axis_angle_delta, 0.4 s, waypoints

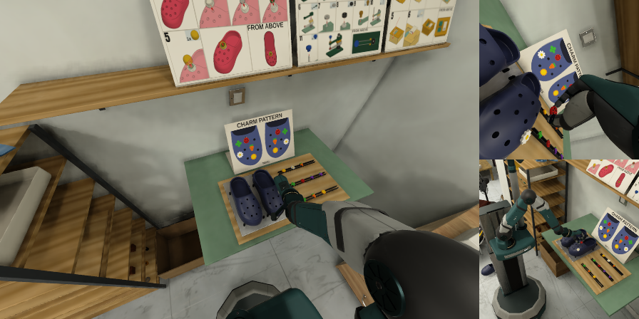R 276 534 978, 40 30 -87, 1 94 33, 11, tips 15 28 125, 15 64 125, 7 44 72. Base. Head 70 50. Camera -33 245 1618, 22 60 -77, 94 -34 0

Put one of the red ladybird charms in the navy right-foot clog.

position: 0.0 0.0 0.0; rotation: -0.20 -0.53 -0.83 0.1; gripper: 0.0; thumb: 0.0 0.3 -0.1; index: 0.0 -0.3 0.0; middle: 0.0 0.0 0.0
base: -11.0 0.0 0.0
